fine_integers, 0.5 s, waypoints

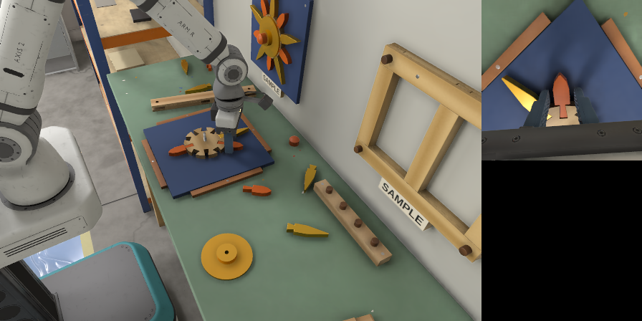R 518 -127 27, -1 0 -100, -65 -76 0, 35. Camera 192 -730 639, 36 61 -70, 86 -51 0
51835,-12670,2710,29448,-10882,-81,3484

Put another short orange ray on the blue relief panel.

51739,-13305,5516,29445,-10882,-76,3484
